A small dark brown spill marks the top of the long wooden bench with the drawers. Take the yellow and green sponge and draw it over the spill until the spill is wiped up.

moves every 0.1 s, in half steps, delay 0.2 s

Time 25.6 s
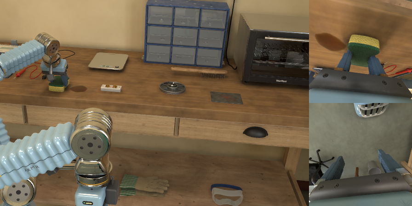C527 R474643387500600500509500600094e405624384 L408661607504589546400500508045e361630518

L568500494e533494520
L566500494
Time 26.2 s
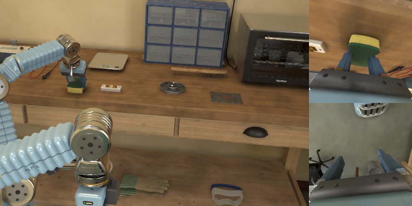C527 R474643387500600500509500600094e405624384 L428661606504589546400500508045e372628523

L528500496
hold
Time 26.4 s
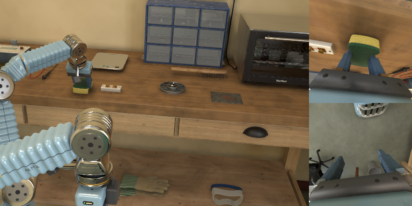C527 R474643387500600500509500600094e405624384 L432661606504589546400500508045e376627524

hold
hold
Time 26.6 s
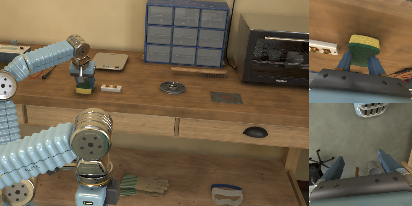C527 R474643387500600500509500600094e405624384 L434661605504589546400500508045e376627524

L496476506
L489452515500496500500
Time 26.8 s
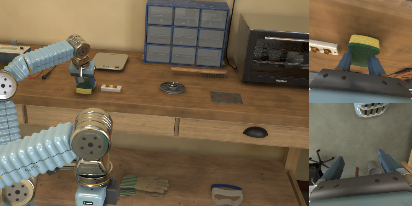C527 R474643387500600500509500600094e405624384 L434661605504589546400500508045e376627524

L472442538500488500500
L452448561498480500500
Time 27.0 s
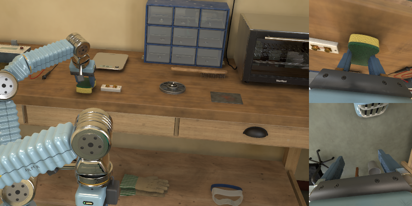C527 R474643387500600500509500600094e405624384 L434658606504589545400500508045e377627524

L437468580498474498500
L432488588500472500500
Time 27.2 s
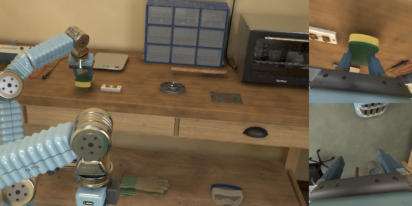C527 R475643387500600500509500600094e405624384 L430653611501589545400500503045e380627525

L428500592502472500500
L433506586504474500500
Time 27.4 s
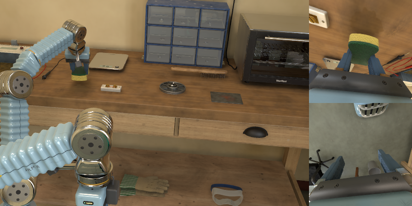C527 R475643387500600500509500600094e405624384 L424650619498590544400501494045e387627528

L446520569504478500500
L461534550502484500500
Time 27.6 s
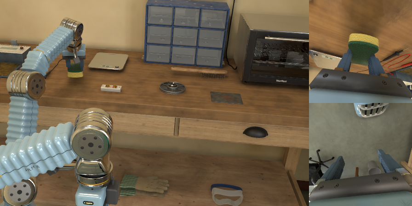C527 R475643387500600500509500600094e405624384 L416651630493590544402501482045e400630534

L476540529502490500500
L485534513
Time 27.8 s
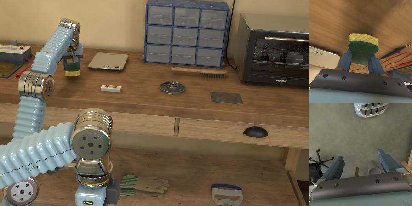C527 R474643387500600500509500600094e405624384 L412655636490589544403501476045e404632537

L494520504
hold
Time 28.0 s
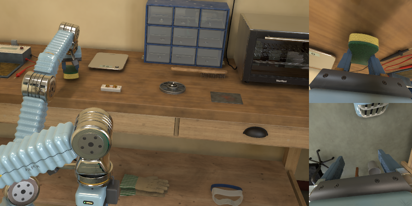C527 R474643387500600500509500600094e405624384 L410659638489589544403501474044e404632537

hold
hold
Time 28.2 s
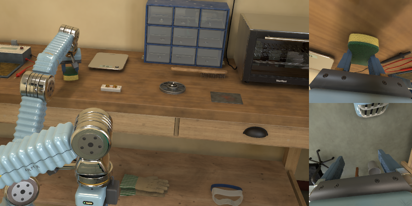C527 R474643387500600500509500600094e405624384 L410660638489589544403501474045e404632537

L498498500500500500540
L498498500500500500540
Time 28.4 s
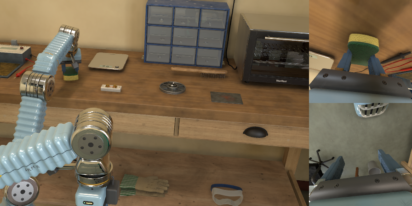C527 R474643387500600500509500600094e405624384 L410660638489589544403501474045e404632537

L498498498500498500540
L498498498500500500540
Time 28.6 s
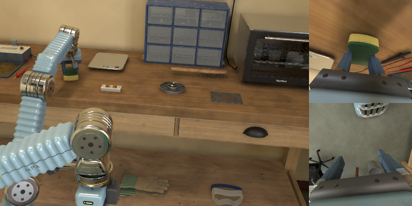C527 R474643387500600500509500600094e405624384 L410660638489589544403501474045e404632537

L498498498500500500540
L498496500500500500540
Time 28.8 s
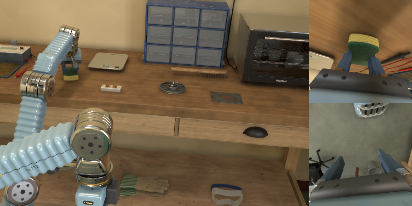C527 R474643387500600500509500600094e405624384 L410660638488589544403500474052e404632537

L498496500500500500528
L498496498
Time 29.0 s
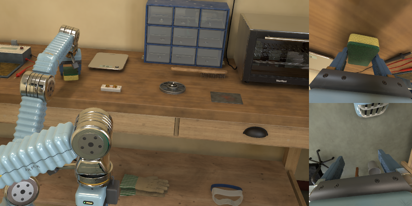C527 R474643387500600500509500600094e405624384 L410660638488589544403500474073e404632537

hold
L498496498
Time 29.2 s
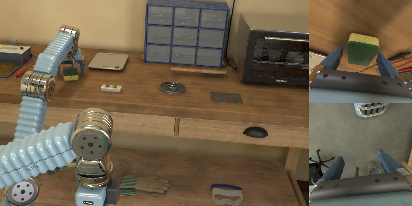C527 R474643387500600500509500600094e405624384 L410660638488589544403500474094e404632537

L498486496
L499468490
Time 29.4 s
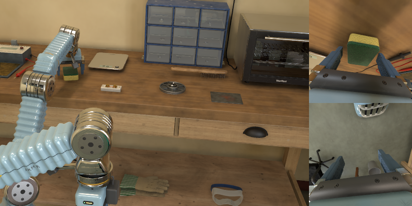C527 R474643387500600500509500600094e405624384 L410660638488589544403500474094e404632537

L503450478
L508436466
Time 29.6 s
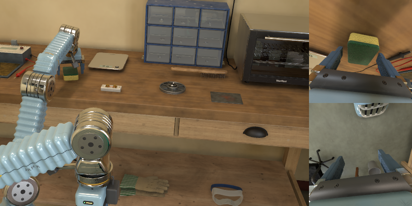C527 R474643387500600500509500600094e405624384 L410658637488589544403500474094e404632537

L513438447
L517450427
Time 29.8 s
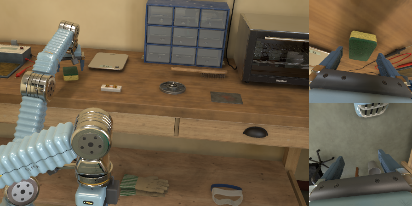C527 R474643387500600500509500600094e405624384 L411654635488589544403500474094e404632537

L519464413
L522472407
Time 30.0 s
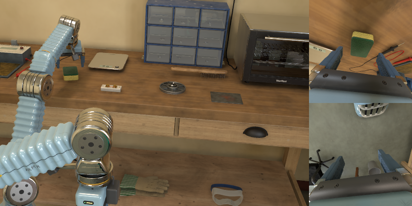C527 R475643387500600500509500600094e405624384 L413647627488589544403500474094e398629533

L522476409
L521478413
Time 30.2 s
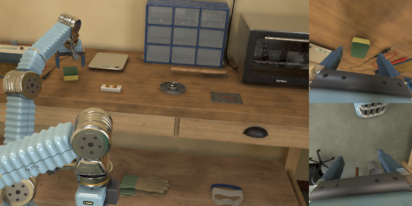C527 R474643387500600500509500600094e405624384 L415644618489589544403500474094e388628529

L519480427
L513484445
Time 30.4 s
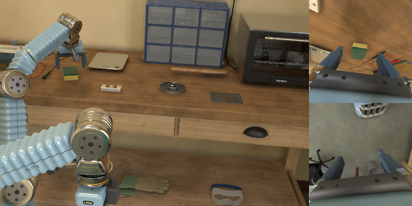C527 R474643387500600500509500600094e405624384 L418642610488589545403500474094e382627527

L506490466
L501496484
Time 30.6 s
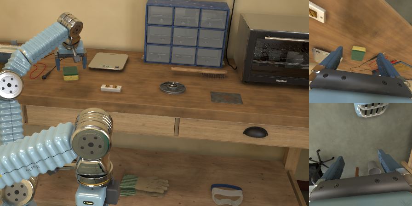C527 R474643387500600500509500600094e405624384 L419640604488589545403500474094e380627525

hold
hold
